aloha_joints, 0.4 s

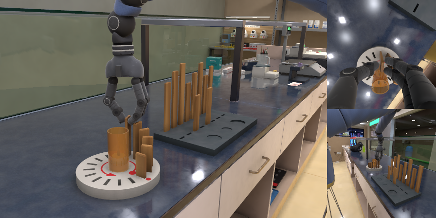R joints 116 1 -115 92 -63 29 -14, 717 179 154, -6 1 -100, -96 -27 6, 12, tips 0 -17 177, 15 17 178, -15 17 178. Torso joints 615. Base. Camera 222 863 423, 46 -84 -28, -87 -49 2
[2.033, 0.017, -2.015, 1.607, -1.104, 0.506, -0.251, 0.08, 0.000, -0.017, 0.177, 0.015, 0.017, 0.178, -0.015, 0.017, 0.178, 0.615, 0.000, 0.000, 0.000]

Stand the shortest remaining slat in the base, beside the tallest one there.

[2.058, 0.031, -2.000, 1.615, -1.121, 0.529, -0.253, 0.14, 0.000, -0.023, 0.177, 0.015, 0.021, 0.178, -0.015, 0.021, 0.178, 0.615, 0.000, 0.000, 0.000]
